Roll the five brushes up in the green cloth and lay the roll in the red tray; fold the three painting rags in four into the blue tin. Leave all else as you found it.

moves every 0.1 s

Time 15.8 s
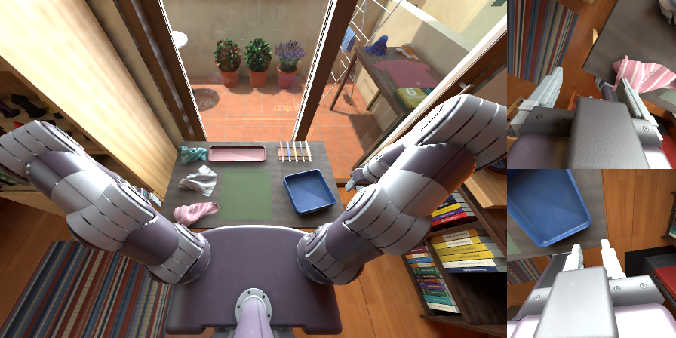C557 R603660334500600507600500501035e577546298 L386680316500600500595500531094e410559298 E500557

R474506533503500500500
R473507533503500500500
R473507533503500501500
R473506533503500501500
R474506533503500501500
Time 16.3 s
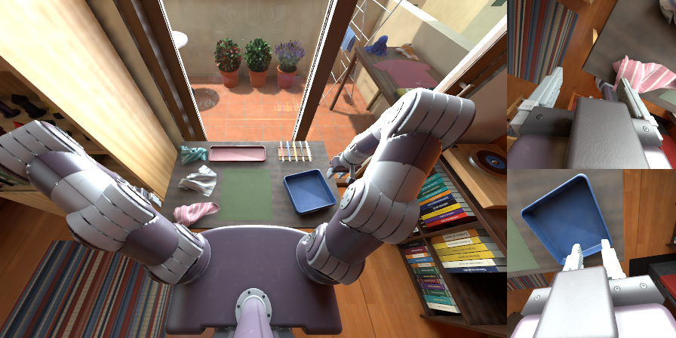C557 R589664351500599511600500501035e571550308 L386680316500600500595500531094e410559298 E500557

R474506533
R474507533503500500500
R475507532503500500500
R477508530504500501500
R480508529504500501500
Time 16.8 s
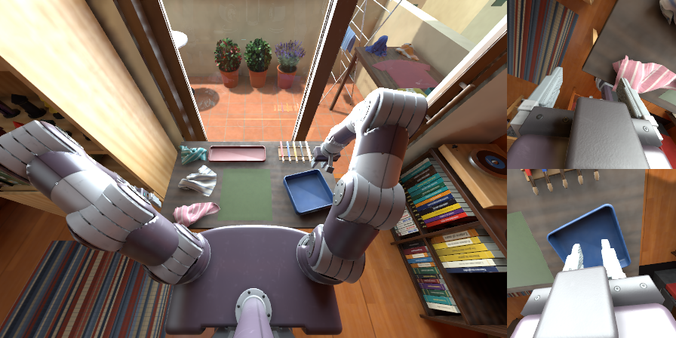C557 R576668368500599515600500500035e565555318 L386680316500600500595500531094e410559298 E500557

R482509528504500500500
R482509527505500500500
R482509527505499500500
R483510526504499500500
R483510526504500500500
